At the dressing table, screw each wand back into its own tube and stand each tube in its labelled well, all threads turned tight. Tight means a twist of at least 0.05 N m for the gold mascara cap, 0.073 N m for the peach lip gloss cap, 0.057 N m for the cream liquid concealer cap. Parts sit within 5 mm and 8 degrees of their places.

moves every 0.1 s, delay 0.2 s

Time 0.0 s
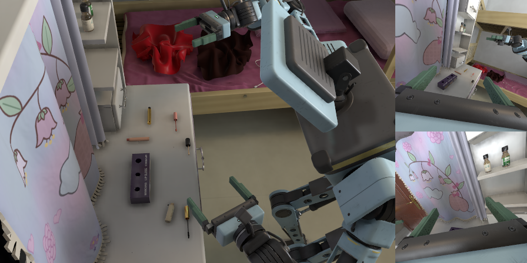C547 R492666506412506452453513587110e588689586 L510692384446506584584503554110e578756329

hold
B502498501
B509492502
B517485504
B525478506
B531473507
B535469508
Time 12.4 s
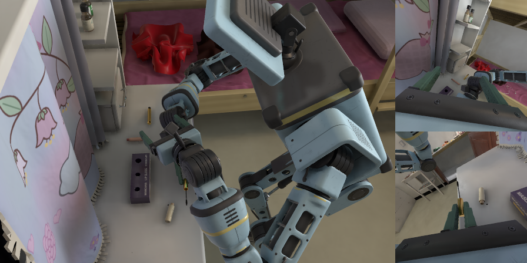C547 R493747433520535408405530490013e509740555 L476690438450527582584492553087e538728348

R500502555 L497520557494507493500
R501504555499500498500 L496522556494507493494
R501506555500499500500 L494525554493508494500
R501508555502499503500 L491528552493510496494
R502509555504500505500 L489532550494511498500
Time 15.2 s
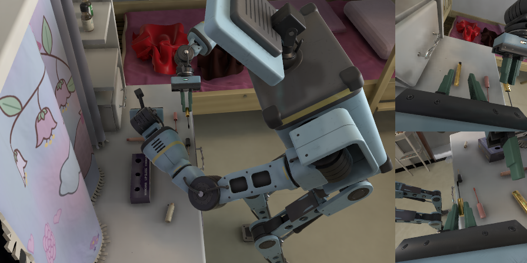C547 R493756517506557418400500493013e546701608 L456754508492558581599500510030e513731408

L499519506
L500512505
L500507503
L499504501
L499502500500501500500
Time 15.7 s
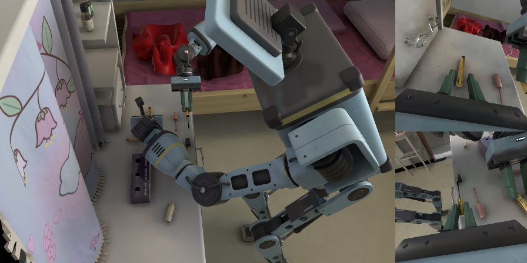C547 R493756517506557418400500493013e546701608 L456763511492558581599500510030e515733413

L500500500
hold
hold
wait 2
L500502500500500500495
L500503500500500500470
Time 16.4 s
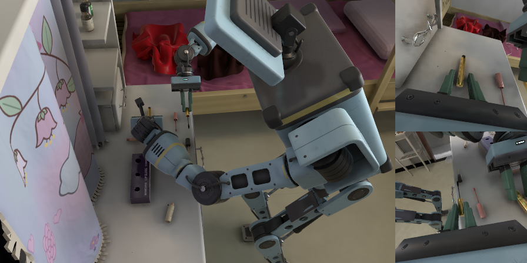C547 R493756517506557418400500493013e546701608 L456763511492558581600500509030e515733413

hold
hold
hold
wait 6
L501497500
L501491499
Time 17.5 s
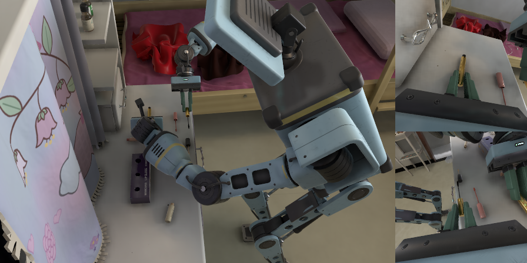C547 R493756517506557418400500493013e546701608 L456764511492558581600500509014e515733413

L501483495498500499500e497497495
L502478488496500497500e494494490
R500499501501500500500 L506479474495499494500e493493477
R498498500503500499500 L511484461494499491500e496496467
R494496500508500497500 L515489455497500490500
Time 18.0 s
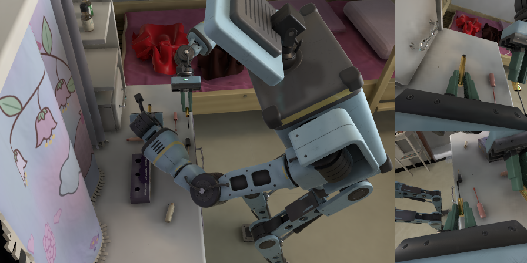C547 R493756517506558419400500493013e546700608 L457755506495562578599496510014e513731407

R489491501514500495500 L518491453501500490500
R480482503519500492500 L520491453505500490500
R471473504522501489500 L521491455509500491500
R463466503516502487500e451522473 L519491460512500492500
R460464499507502486500e450514470 L517490466513500493500
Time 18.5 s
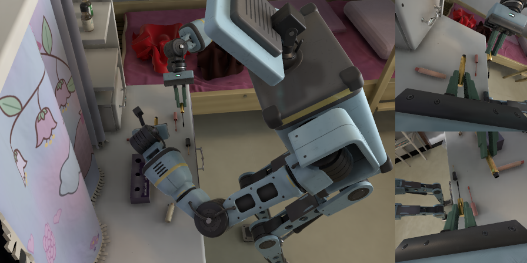C547 R484748518514576437401514495013e536709602 L468749481505558581597478510014e519735385

R468473490496502488500 L513491475511501495500
R479485483489501492500 L509493482509501496500
R490495483490501495500 L506495489506501497500
R497500486495500498500 L503497493504500499500
R500501491498500500500 L502498497
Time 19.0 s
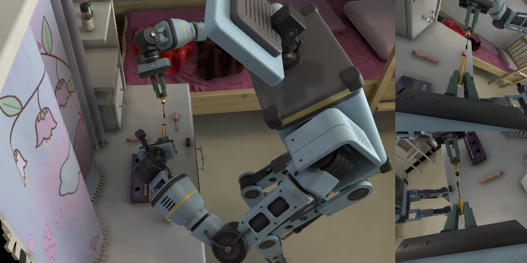C547 R470736511527569432406533496013e519716590 L474745468510541591595468504014e529741374

R500501496 L501499499501500500500
hold
hold
hold
hold
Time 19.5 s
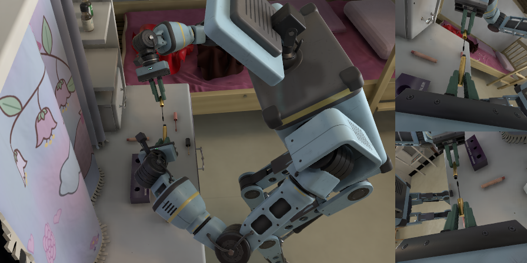C547 R470736510526568432406532496013e518717589 L475745468509540591595468504014e530742373

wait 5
R504500494501502500500
R507500490501504501500
R506500490
R502500492500501500500
R500501493
R500501494
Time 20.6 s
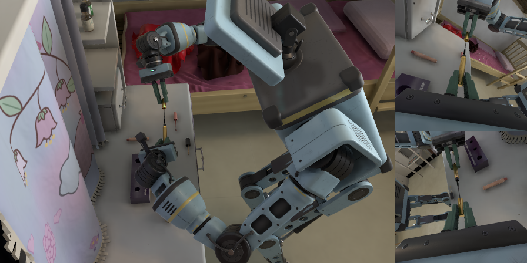C547 R472736506523569431405532500013e519717589 L475744468509540591595468504014e530742373

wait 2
R500500500
hold
R500500499
R501501493
R501503487
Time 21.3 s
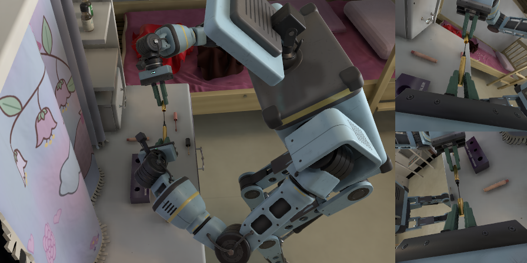C547 R472737504523569431405532500013e518718588 L475744468509540591595468504014e530742373

R501504482
R501504479
R501504480
R501503484
R501502488
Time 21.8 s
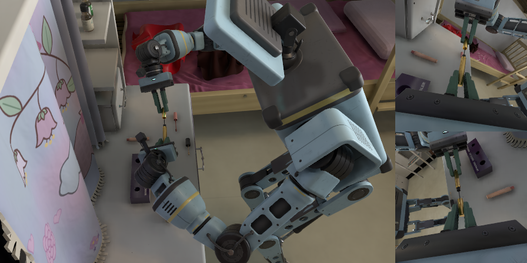C547 R473739495524569431405532500013e514721583 L475745468509540591595468504014e530742373

R501501492
hold
R500500499
hold
hold
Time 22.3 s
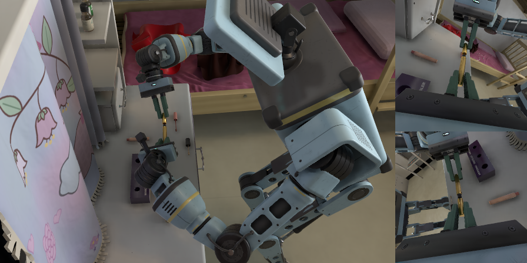C547 R473739491524569431405532500013e513722581 L475745468509540591595468504014e530742373

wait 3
R499501498500498500500
R499502496500497500500
R499502495500497499500
R500501497
R501502499500500500500
R503503499
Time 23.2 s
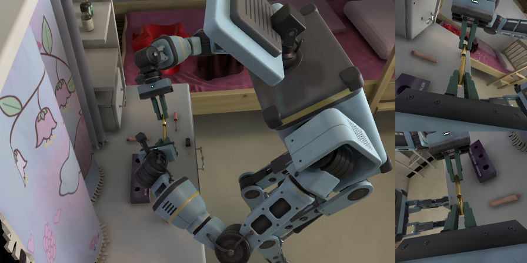C547 R473740489527569432406533496013e511723579 L475745468510540591595468504014e530742373

R504502500
R504502500501500500500 L499499500
R504500499501500500500
R503499499501500500500 L498499500501499500500
R502498499
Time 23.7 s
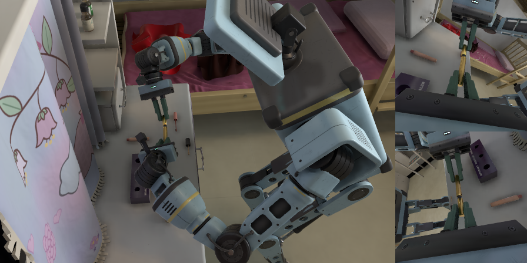C547 R474740489525569432405532498013e512723580 L475745467510540591595468503014e530742373

R501497499500500500500
R500497498
R500498498500500500500
R500500498
R500501498500501500500
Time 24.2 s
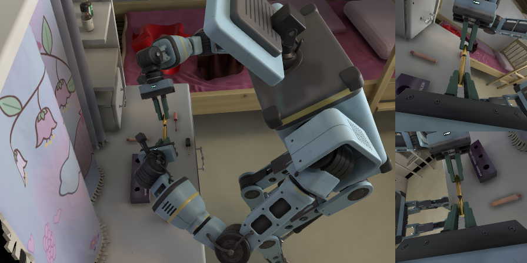C547 R474739489524570432405532499013e512722580 L475744467510539592595468503014e530742373

R500502497
R500502497500501500500
hold
R500501499
hold
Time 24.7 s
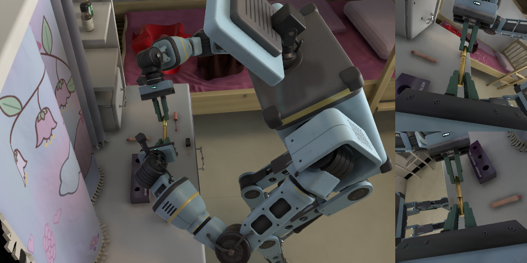C547 R474740488523570432405531500013e512723580 L475745467510539591595468504014e530742373

hold
R500500500500500500516 L500499501
hold
hold
hold
R500500500498500506500
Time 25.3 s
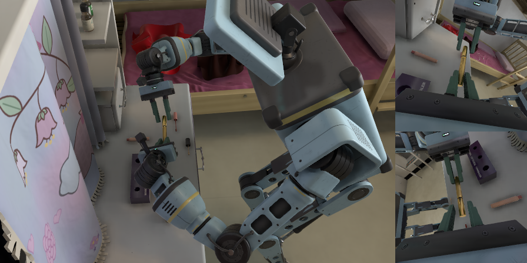C547 R474740488523570432405531500029e512723579 L475744468509539591595468504014e530742373

R501501500492499516500
R501501500486497525500
R501500500483494531500
R500500500481492534500
R500501499481489535500
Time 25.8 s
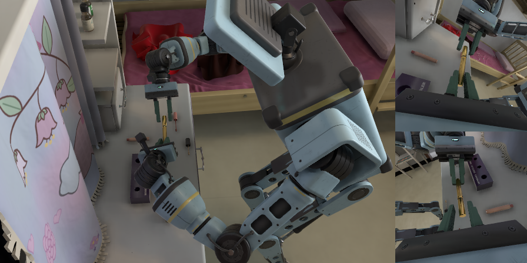C547 R474740488501558419401490491029e522726587 L475744468509539591595468504014e530742373

R500500499481487535500e531530495
R500500498482484535500e530548476
R500501498484483535500e522551463
R500501498486481534500
R500500499489482532500
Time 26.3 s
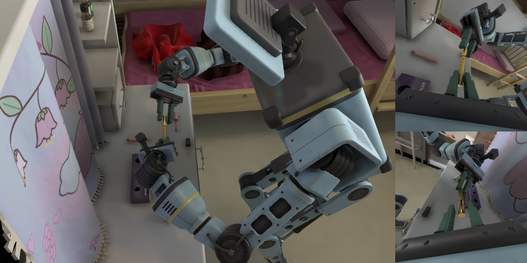C547 R474741487499526404433428481029e538744581 L475745468509539591595468504014e530742373

R500499499494488529500
R500500499498494523481
R500501500499497512500
R500501500
hold
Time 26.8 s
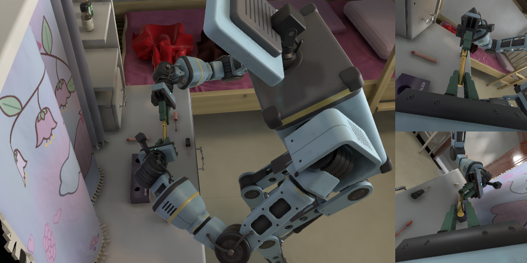C547 R474741487506519402469407480014e538750573 L475744468509539591595468504014e530742373

R500500500501501495500 L500500500500500502500
R500500500502504482495 L500500500500499506500
R500500500502507467500 L501500500499499510500
R500500500503509454500 L501500500499498514500
R500500500504510447500 L501500500499497516500
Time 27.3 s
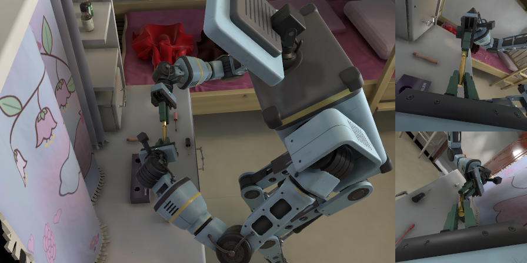C547 R474741487506519402444419481014e538749575 L475745468505541591597476506014e531743372

R500500499504511445500 L500500500499497517500
R500500500504512444500 L500499500499497517500
R501500500504512444500 L500499500499497517500
R501501499504511444500 L500499500499497517500
R500501499504511444500 L500500500499496517500
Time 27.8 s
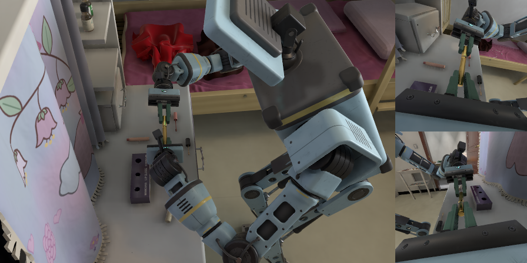C547 R474741487506519402401509495014e535742582 L475744468487542590599508511014e536745368

R501501500504511443500 L500500500499496518500
R501501500504512444500 L500499500499496517500
R501500500504511444500 L499499500499496517500
R500500499505511444500 L499500499499496517500
R501501499505511444500 L499500499499496517500
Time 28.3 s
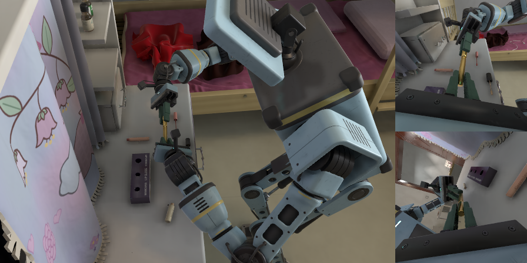C547 R474741487507519402471594516014e532734587 L476744468466537587589543516014e542748366

R501501500504511444500 L499500500499496517500
R501501500504511444500 L499500500498496517500
R501501500505511444500 L499500500498496517500
R501501500505511444500 L499500499499496518500
R501500500504511444500 L499500499499496518500
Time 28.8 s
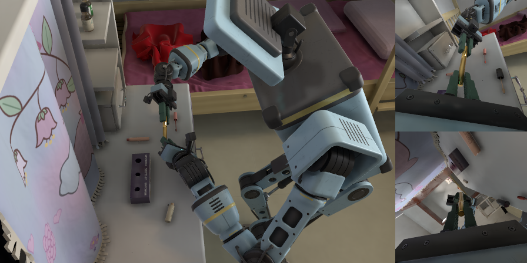C547 R474741486506519402563575518014e529726591 L476745468453527584571567519014e550752365

R501501500504511444500 L499500499499496517500
R501501500504510444500 L499500500498496517500
R501501500504510446500 L499500500498496516500
R501500500504508453500 L499500500499496514500
R500500500503507461500 L499500499499497512500
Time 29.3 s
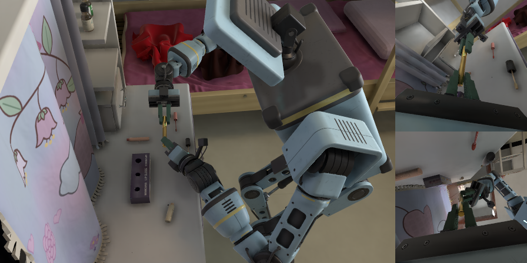C547 R474741486505519402598481502014e526719593 L476745468441512580545587520014e558756367

R500501500502506469500 L499501499499498509500e511506507
R501500500501504478500 L499501500499498507500
R500499501501501489504 L500501500
R500500500500500497500
R500500500
